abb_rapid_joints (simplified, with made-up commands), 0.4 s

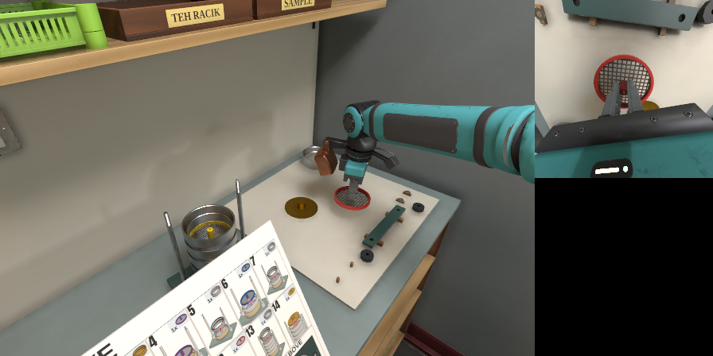R joints 13 8 99 0 72 -46, 718 -146 881, 1 0 -100, -56 83 -1, 13. Base. Camera 252 413 1407, 71 -43 -56, -54 -84 -3
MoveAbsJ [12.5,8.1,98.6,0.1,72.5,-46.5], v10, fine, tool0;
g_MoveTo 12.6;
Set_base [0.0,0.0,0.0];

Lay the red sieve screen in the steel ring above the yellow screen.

MoveAbsJ [3.4,2.7,99.2,1.5,76.1,-37.7], v300, fine, tool0;
g_MoveTo 0.0;
